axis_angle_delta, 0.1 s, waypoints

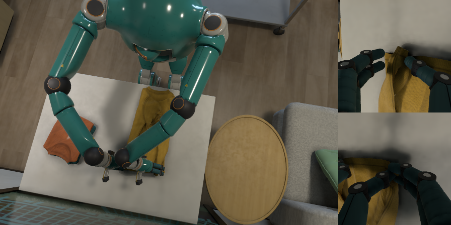R 654 -63 38, 12 30 -95, 11 -95 -29, 0, tips 0 -6 145, 12 -2 143, -12 5 148. L 648 95 37, 15 51 -85, 11 -86 -50, 32, tips 0 25 146, 12 -24 147, -12 -24 146. Base. Camera 605 156 1179, -20 -4 -98, -17 99 -1

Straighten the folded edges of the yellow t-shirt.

right position: 0.0 0.0 0.0; rotation: -0.36 0.92 0.13 0.2; thumb: 0.0 3.0 -2.1; index: 0.0 -1.6 -1.0; middle: 0.0 -2.7 -1.7
left position: -0.2 -0.5 1.1; gripper: 3.2; thumb: 0.0 0.0 0.0; index: 0.0 0.0 0.0; middle: 0.0 0.0 0.0
base: 0.1 0.0 0.0
